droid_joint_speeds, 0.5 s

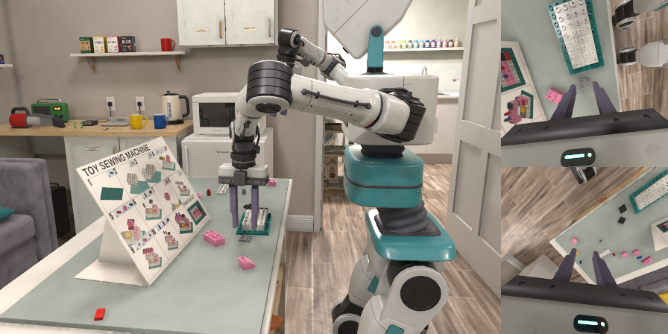R joints 136 65 -100 121 -68 109 -82, 353 -313 1141, 15 -13 -98, 68 73 0, 41. L joints 108 29 -121 109 -82 64 -22, 415 120 881, 0 0 -100, -100 9 0, 43. Torso joints 366. Base. Camera 244 1165 1303, 14 -96 -24, -99 -14 -2

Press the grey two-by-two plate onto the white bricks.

[0.00, 0.00, 0.00, 0.00, 0.00, 0.00, 0.00, 0.68, -0.08, -0.05, -0.10, -0.03, -0.09, -0.12, 0.04, 0.67, -0.001, 0.000, 0.000, 0.000]
